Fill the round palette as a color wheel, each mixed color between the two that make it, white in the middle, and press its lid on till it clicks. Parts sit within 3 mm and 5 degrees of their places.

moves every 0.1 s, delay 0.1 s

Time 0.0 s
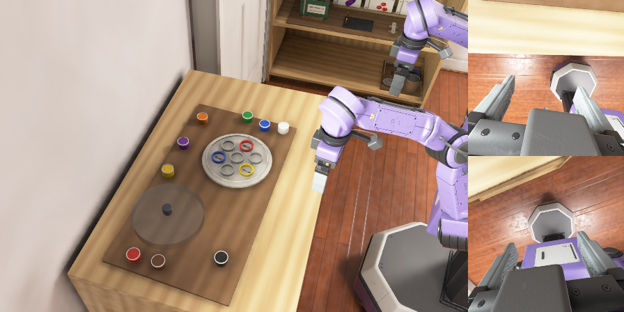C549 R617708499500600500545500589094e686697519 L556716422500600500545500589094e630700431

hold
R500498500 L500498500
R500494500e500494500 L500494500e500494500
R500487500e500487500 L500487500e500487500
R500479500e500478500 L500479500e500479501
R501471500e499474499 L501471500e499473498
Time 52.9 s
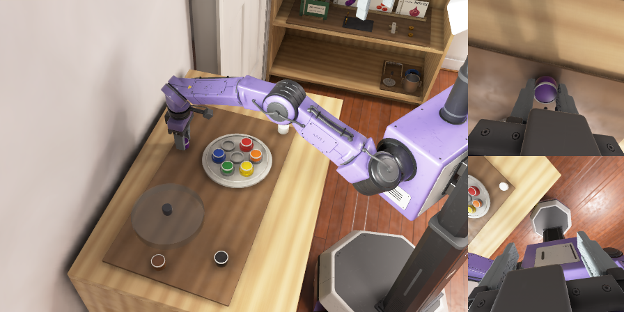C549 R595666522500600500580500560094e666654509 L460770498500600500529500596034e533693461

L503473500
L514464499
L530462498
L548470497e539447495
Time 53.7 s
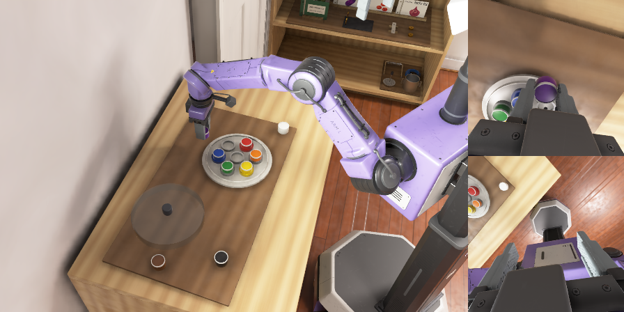C549 R595666522500600500580500560094e666654509 L480757497499600500529500596034e547673459

L554508494
L535508496
hold
hold
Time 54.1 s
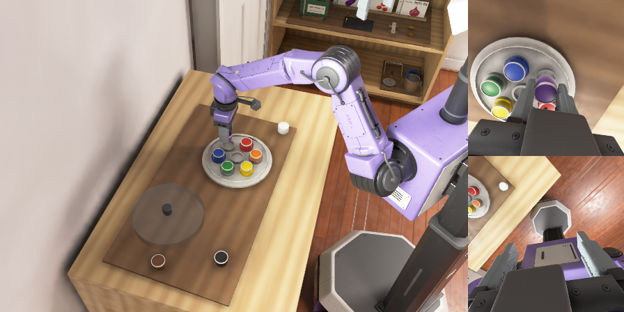C549 R595666522500600500580500560094e665654509 L496759495500600500529500596034e559664457

hold
hold
hold
L500509500
L500518500
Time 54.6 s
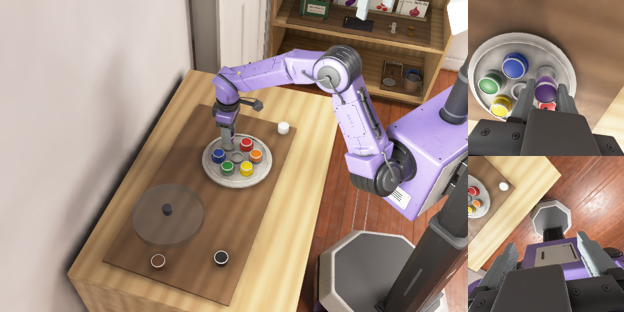C549 R595666522500600500580500560094e665654509 L497759495500600500529500596034e560663457

L500524500
L500523500
L500515500
L500508500
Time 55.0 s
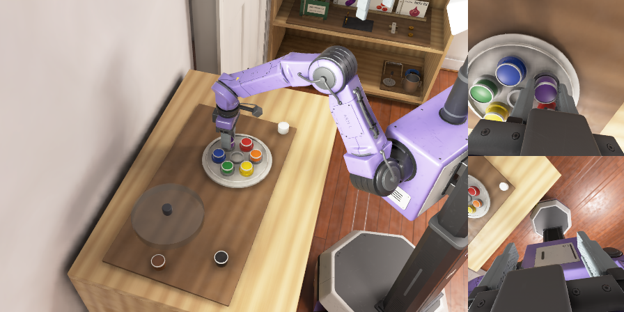C549 R595666522500600500580500560094e666654509 L497766495500600500529500596034e558665459

hold
hold
hold
L500500500500500500515
hold
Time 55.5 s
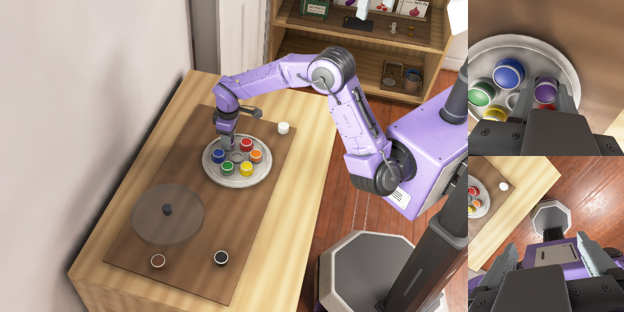C549 R595665522500600500580500560094e666654509 L497767495500600500529500596034e557666459

hold
hold
L501498500
L501488500
L503477502
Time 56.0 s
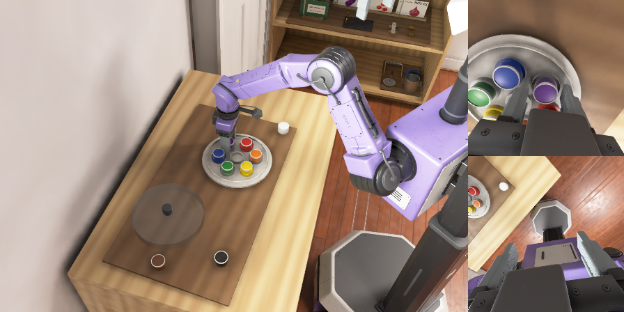C549 R595666522500600500580500560094e666654509 L497767495500600500529500596049e557666459

L515472507
L531473514
L550482521
L562489526
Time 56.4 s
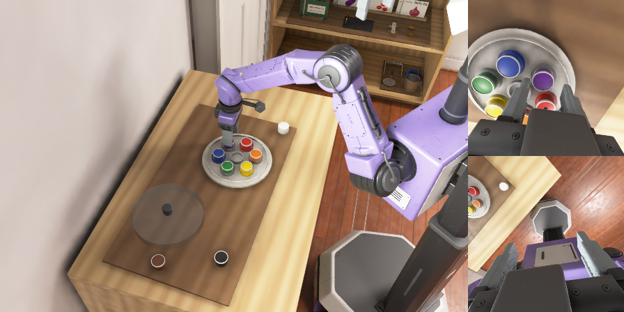C549 R595666522500600500580500560094e665654509 L500760496500600500529500596049e562663458

L568495529
L571499530
L571502530
L569506529e534495502
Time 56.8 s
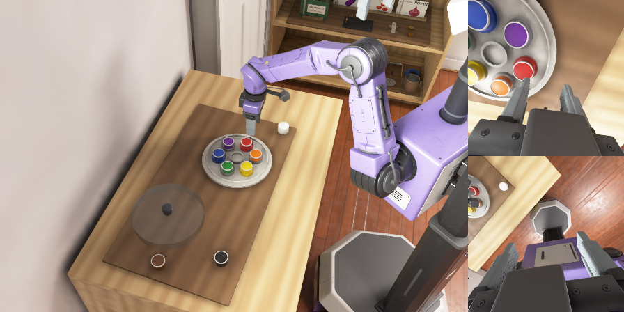C549 R595666522500600500580500560094e665654509 L519757504499600500529500596049e575659459

L559511524e519497499
L546515519e505498498
L529513511e498499499
L515509506
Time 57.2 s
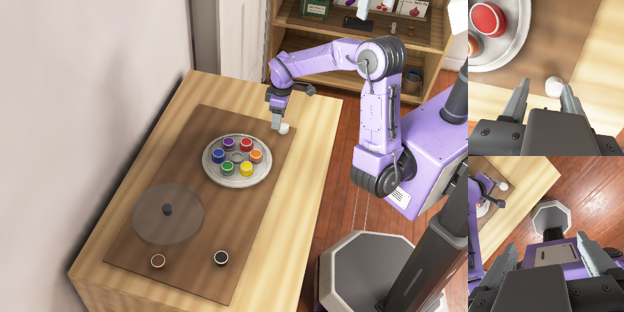C549 R595666522500600500580500560094e665654509 L538760512499600499529501596049e584658460

hold
hold
hold
hold
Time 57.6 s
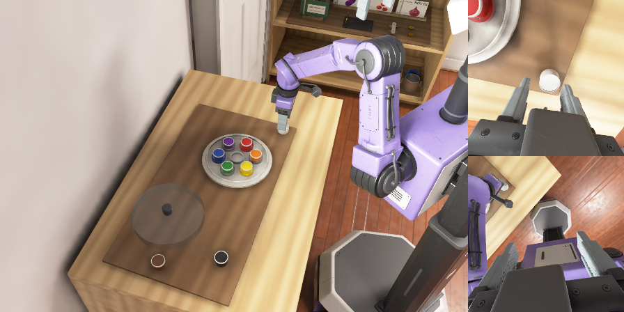C549 R595666522500600500580500560094e666654509 L542762514500600500529500596049e583657460

L501508504
L502515506
L502522506
L501523504
